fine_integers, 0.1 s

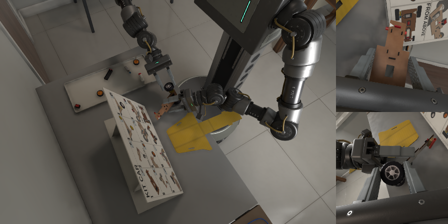R 412 24 117, 9 86 -50, 89 -29 -34, 42. L 448 77 50, 77 -50 -40, 22 -37 90, 59. Base. Camera 801 436 1032, -31 -31 -90, -79 61 6
41217,2377,11662,-18870,-11040,-7519,4164,44771,7718,5033,18929,8108,7565,5869,0,0,0

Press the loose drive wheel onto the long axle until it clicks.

41044,2506,11249,-18869,-11032,-7532,3567,44771,7704,5043,18930,8105,7567,5660,-7,1,3
